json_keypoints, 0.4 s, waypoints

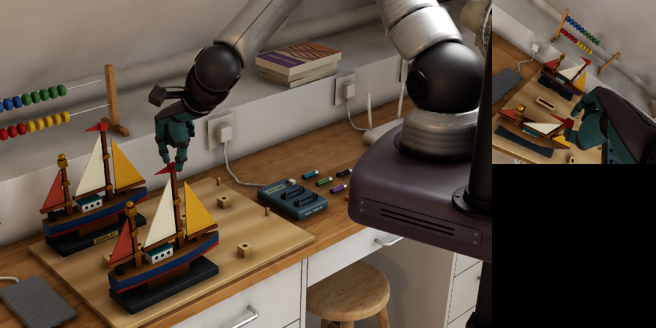R 532 84 276, 2 6 -100, 94 -33 0, 13, tips 15 28 124, 15 66 125, 6 45 70, -10 40 63, -22 39 56. Base. Camera -260 1064 891, 48 -75 -45, -84 -54 -1
{"arm": {"points": [529.5, 77.4, 396.0, 516.9, 89.4, 276.1, 547.9, 78.6, 276.3], "thumb": [14.7, 27.6, 124.4], "index": [15.4, 66.4, 125.1], "middle": [6.0, 44.5, 70.3], "ring": [-9.9, 40.1, 62.6], "little": [-21.6, 38.9, 56.1]}, "base": [0.0, 0.0, 0.000]}

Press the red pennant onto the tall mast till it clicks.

{"arm": {"points": [528.5, 87.8, 408.7, 516.7, 91.4, 288.3, 548.0, 81.5, 289.4], "thumb": [14.8, 27.9, 124.5], "index": [15.4, 66.1, 125.0], "middle": [6.2, 44.3, 73.0], "ring": [-9.9, 40.0, 65.1], "little": [-20.9, 38.6, 58.4]}, "base": [0.0, 0.2, 0.000]}
